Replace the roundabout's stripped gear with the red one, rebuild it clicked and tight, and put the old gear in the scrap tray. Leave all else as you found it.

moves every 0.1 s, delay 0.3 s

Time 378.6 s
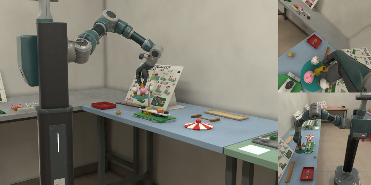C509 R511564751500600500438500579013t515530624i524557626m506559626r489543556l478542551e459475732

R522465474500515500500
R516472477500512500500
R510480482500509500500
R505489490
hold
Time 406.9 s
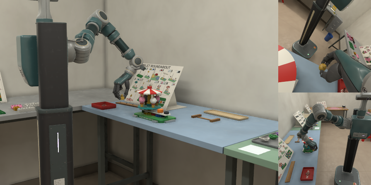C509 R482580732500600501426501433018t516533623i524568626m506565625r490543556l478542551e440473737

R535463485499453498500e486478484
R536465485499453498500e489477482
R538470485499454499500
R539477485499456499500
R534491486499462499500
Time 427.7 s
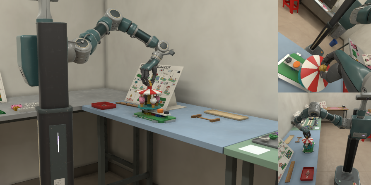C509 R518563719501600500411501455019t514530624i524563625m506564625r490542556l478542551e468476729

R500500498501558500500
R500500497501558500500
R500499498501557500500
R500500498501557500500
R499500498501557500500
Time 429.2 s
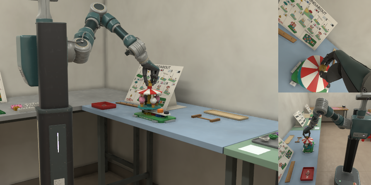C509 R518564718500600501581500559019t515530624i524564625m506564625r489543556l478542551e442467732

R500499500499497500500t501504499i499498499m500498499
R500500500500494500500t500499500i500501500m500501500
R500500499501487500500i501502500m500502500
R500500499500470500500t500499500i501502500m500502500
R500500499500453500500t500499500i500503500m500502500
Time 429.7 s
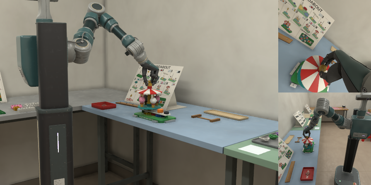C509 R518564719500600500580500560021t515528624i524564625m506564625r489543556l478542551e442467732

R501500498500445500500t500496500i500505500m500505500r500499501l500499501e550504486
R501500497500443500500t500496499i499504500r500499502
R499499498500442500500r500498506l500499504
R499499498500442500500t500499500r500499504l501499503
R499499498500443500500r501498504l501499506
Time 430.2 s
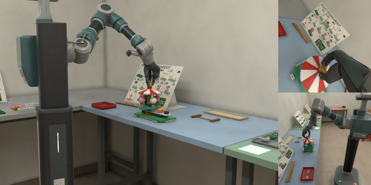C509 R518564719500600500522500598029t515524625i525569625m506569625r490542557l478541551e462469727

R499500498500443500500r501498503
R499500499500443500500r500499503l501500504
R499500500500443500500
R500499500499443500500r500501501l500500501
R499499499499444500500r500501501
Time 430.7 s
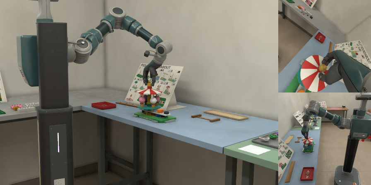C509 R518564718501600500426500567033t515523624i524570625m506570625r491539563l479539558e473475725

R499500499500444500500r500501501
R499500500500444500500e485500509
R499499500499443499500r500500501
R499499499500443499500
R498499499500443499500e468490508
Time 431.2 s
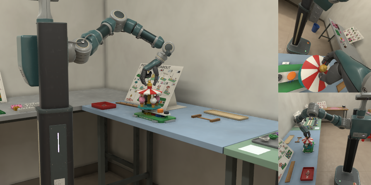C509 R518564719500600500408500461033t515523624i524570625m506570625r490540565l478539559e468477729

R498499499499444499500
R499499498499444499500
R499500498500443499500
R499500498500443499500e468478491
R498499498500444499500
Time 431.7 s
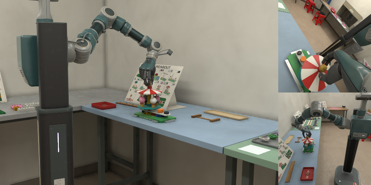C509 R518564719500600500478500403033t515523624i524570625m506570625r490540566l478539559e450470733

R498499498500444499500
R498499498500445499500
R498499498501454499500
R499499498501466499500
R499500498501481499500
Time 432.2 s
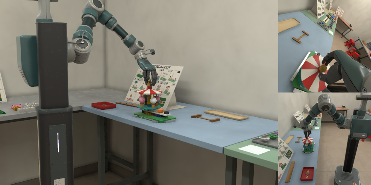C509 R518564719499600499573500432033t515523624i524570625m506570625r490540566l478539559e437458725

hold
hold
hold
Rt500503500i500498500m500498500
Rt500505500i500496500m500496500
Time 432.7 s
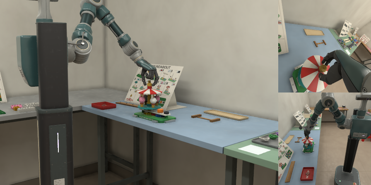C509 R517564719500600500595500468033t515523624i524570625m506570625r490540566l478539559e437454721

hold
Rt500504500i500496500m500496500
Rt500504500i500496500m500496500
Rt500504500i500496500m500496500
Rt500501500i499500500m500501500
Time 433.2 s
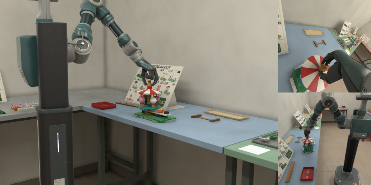C509 R517564719500600500595500468024t515528624i524566625m506566625r490540566l478539559e437454721

Rt500507498i499497499m500498499r500500499l500500499
Rt501513496i499494498m500495498r500500497l501500497
Rt501517494i499491497m500492497
R500499498500504500500t502515495r500500497l501501497
R500499498500522500500t502516495m500492497r500500497
R500499499500542500500r500500497l500500498
R500499499500553500500i499492498r500500497l500500498
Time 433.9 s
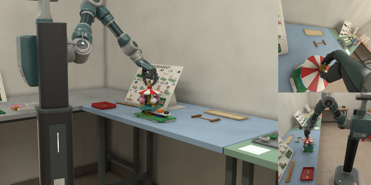C509 R517564719500600500594500467019t515530624i524565625m506564625r490540563l479539557e437454721

R500499499501556501500
R500499499501557501500r500501497l500501498
R501499499500557501500
R501500499500557501500
R501500498501557501500r499501499l500501498
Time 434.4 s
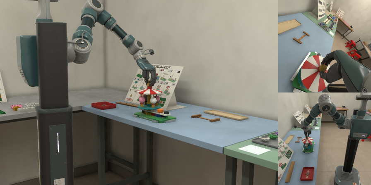C509 R518564719501600500541500409019t515530624i524564625m507563625r490540559l479540554e442465731

R500499498501557501500e543517497
R500500498501557501500
R500500498501557501500t503517495r500502499
R500499498501557500500
R500499498501557500500
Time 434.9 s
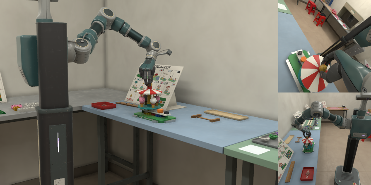C509 R518564719500600500443500418019t514530624i524564625m507564625r490541557l478542551e461475732

R500499498501557501500e523501486
R500500498501557501500
R500499498501557500500
R500499498501556500500
R500499498501556500500
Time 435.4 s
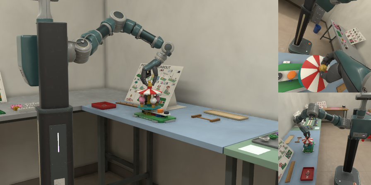C509 R518564719500600500400500507019t515530624i524564625m507564625r490543556l478542551e472477727

R500499498501556500500
R499499498500557500500t503516495
R499499499500556500500
R499499499500556500500
R499499499501556500500
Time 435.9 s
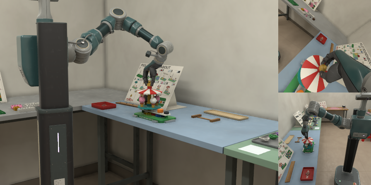C509 R518564719500600500455500589019t515530624i524565625m507564625r490543556l478542551e469472726

R499499500501556500500
R499499500500556500500e454495512
R499499500500552500500
R499499500500533499500
hold
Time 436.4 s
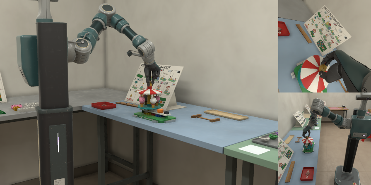C509 R518564718499600501554500584019t516530624i524565625m507563625r490543556l478542551e449468731

hold
hold
Rt501508498i499496499m500497499
R500499500500497500500t499500500i500499500m500500501
R500499500500493500500t500499500i500501500m500501500
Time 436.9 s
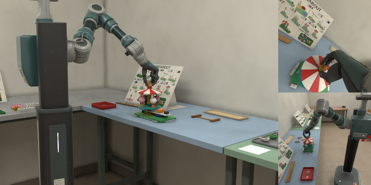C509 R518564718500600500582500557019t516530624i524564625m507563625r490543556l478542551e441468733

R500500499500487500500t500499500i500502500m500502500
R500500498500469500500t500499500i500503500m500503500
R500500498500451500500t500498500i500503500m500503500e547502488
R501500498500442500500t499496500i500504500m500504500r500498504l500499503
R500500497500440500500t499496500m500504500r500499503
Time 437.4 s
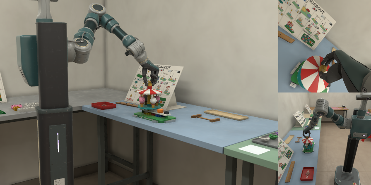C509 R518564719500600500572500569024t516527624i524566625m507565625r490543556l478542551e447469732

R499499498500440500500r500498507l501498506
R499499498500440500500t500499500l500499503
R499499498500440500500r500500504
R499500499500440500500r500500502l500500502
R499500499500440500500r500500502
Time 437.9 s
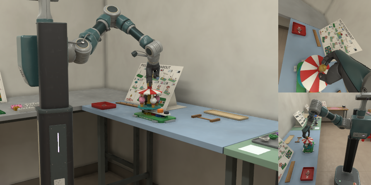C509 R518564719501600500476500597033t515522625i524570625m507570625r490541562l479540556e468473726

R499500499499441500500
R499500499499441500500l501500501
R499499500500441500500
R499499500500441500500l500500501e488502509
R499499500499441499500
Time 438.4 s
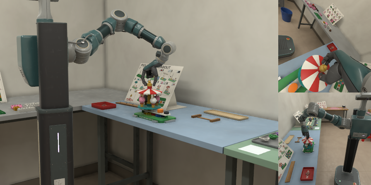C509 R518564718500600500403500523033t515522624i524571625m507571625r490541565l478540558e472478727

R499499500499441499500l500499501
R499500499499441499500e468491509
R499500499500441499500
R498499499500440499500
R498499498499440499500
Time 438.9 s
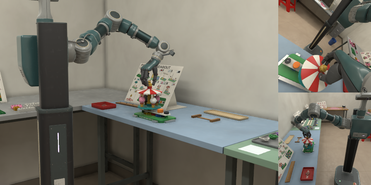C509 R518564719500600500434500425033t515522624i524571625m507571625r490541566l478539559e459475733

R498499498499441499500
R499499498500441499500
R499499498500443499500
R498499498500452499500
R498500498501465499500
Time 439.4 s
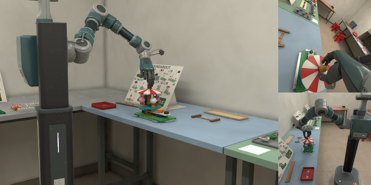C509 R518564719500600500546500411033t515522624i524571625m507571625r490541566l479539560e439464730

R499500499501481499500
hold
hold
hold
Rt500503500i500497500m500497500
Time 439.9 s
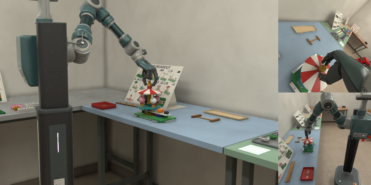C509 R518564719500600500585500448033t515522624i524571625m507571625r490541566l479539560e436457725

R499499498t500505500i500495500m500495500
Rt500505500m500495500
Rt499505500i499495500m500495500
Rt499505500i500495500m500495500
Rt500505500i499500500m500499500
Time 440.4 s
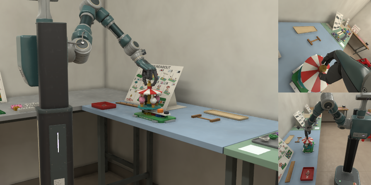C509 R517564719500600500585500448025t516527624i524566625m507566625r490541566l479539560e436457725

Rt501507498i499496499m500496498l500500499
Rt502516494i499492497m499493496r500500497l501500498
R500500498500501500500t502522492i499488496m499489495l501501497
R500499498500509500500r500500497
R499499498500521500500i498489497m500489496r500500497l501500497
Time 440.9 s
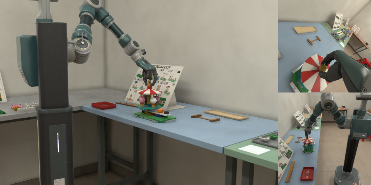C509 R517564719500600500585500448019t515530624i524564625m506564625r490541565l479539559e436457725

R500499498500538500500l500500498
R500499499501551501500t503522493r500500497l500500498
R500500499501557501500m499490496r500500497l500500498e529525516
R500500499501558501500
R500500498500559501500r500501498l500501498
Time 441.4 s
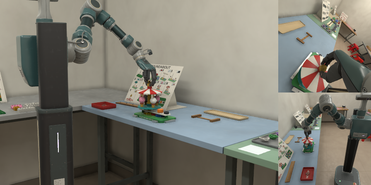C509 R518564719500600500549500413018t515530624i524563625m507563625r490540560l479539555e438464731

R500500498501559501500
R500500498501559501500
R500500498501559501500r499501499l500501499e544515491
R500500498501559501500
R500500498501559500500
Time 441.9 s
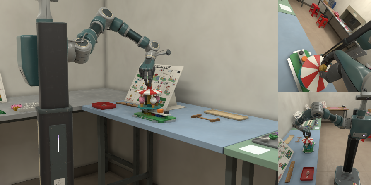C509 R518564719501600500447500415018t515530624i524563625m506563625r490541557l478540552e457476734

R500500498501559500500r500501499l500501499
R500500498501559500500
R500500498501558500500e515496488
R500500498501558500500
R500500498501559500500
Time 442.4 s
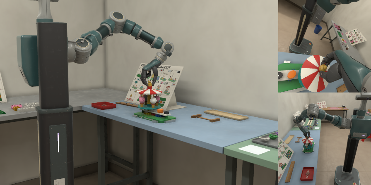C509 R518564719500600499400500506018t515531624i524563625m506563625r490543556l478542551e471479728

R500499498501557500500
R499499498501551500500
R499500499501544500500
R499500499500541500500
R500499499500540500500
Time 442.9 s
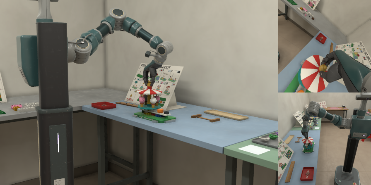C509 R518564718500600500454500589018t515531624i524564625m506563625r490543556l478542551e470474726

R500499499500540500500
R499499499500540500500
R499499500500540499500
R500499500500540499500
R500499499500540500500
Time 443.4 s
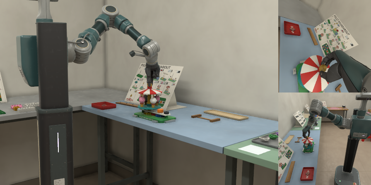C509 R518564718499600500527500596018t514531624i524563625m506563625r490543556l478542551e459470729

R500500499500538500500
R500499499500524500500t508522492
R500499498500509500500
Rt512522492i497490496
hold
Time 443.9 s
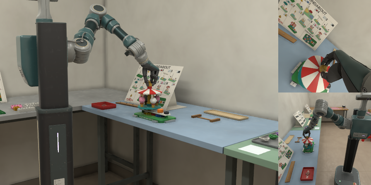C509 R517564719500600500579500561017t509531624i524562625m506564625r490543556l478542551e442469734

Rt509517495i498492497m500492497
Rt502506499i500496499m500498499
Rt499499500i501500500m500501500
Rt499499500i500501500m500502500
Rt500498500i499502500m500502500
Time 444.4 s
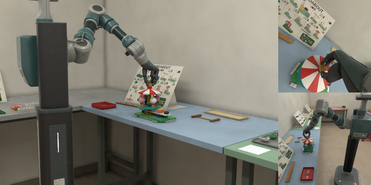C509 R518564718500600500580500560018t511530624i525563625m506563625r490543556l478542551e442469734

Rt500498500i499502500m500503500
R500499499t501494500i500505500m500506500r500499501l500499501
Rt503490500i500510500m500511500r500497503l501497503
Rt504486500i500514500m500514500r500498506l500499504
Rt504489500i499512500l501498504
Rr500500503l501499505
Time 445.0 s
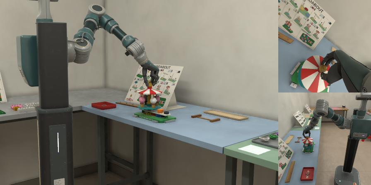C509 R518564719500600500580500560029t510525624i524568625m506570625r490542557l478541551e442469734

Rr500500502
Rr500500502
Rr500500502l500500502
Rr500500502
Rr500500502
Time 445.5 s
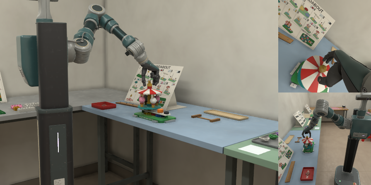C509 R518564719500600500580500560055t514512624i524582625m506582625r490540564l479539558e442469734

R499497499
R499488498
R499478498
R499471497
R499469495
R497471483e493484488
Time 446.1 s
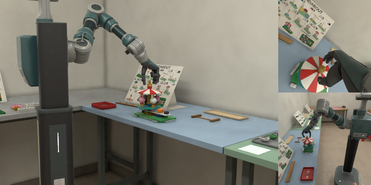C509 R518559719500600500580500560055t514512624i524582625m506582625r490540566l478539560e439467732

R495474471e499483486
R494478460e505484486
R493481456500500500500e510486486
R492484454e513487485
R492486455e515487484
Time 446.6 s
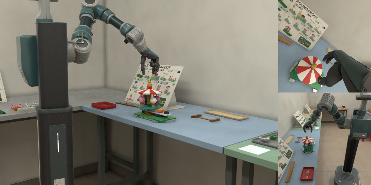C509 R516545708500600500580500560055t514512624i524582625m506582625r490540566l478539560e436458725

R493489463
R495493473
R497496486
R499498495
hold
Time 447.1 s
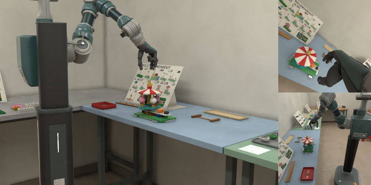C509 R513538688500600500580500560055t514512624i524582625m506582625r490540566l478539560e442452718

hold
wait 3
R499500500
hold
hold
hold
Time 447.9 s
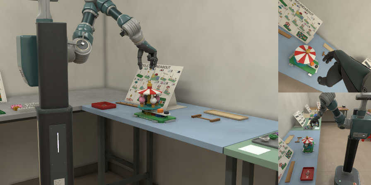C509 R513538687500600500580500560055t514512624i524582625m506582625r490540566l478539560e442451717

hold
hold
hold
hold
hold
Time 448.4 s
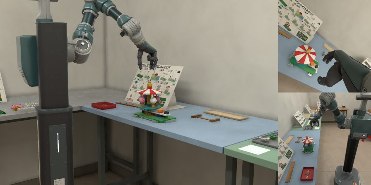C509 R512538687500600500580500560055t514512624i524582625m506582625r490540566l478539560e442451718

hold
hold
hold
hold
hold
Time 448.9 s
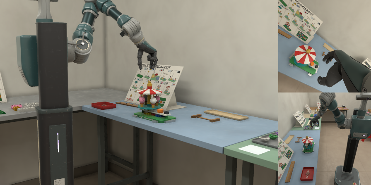C509 R512538687500600500580500560055t514512624i524582625m506582625r490540566l478539560e442451718

done
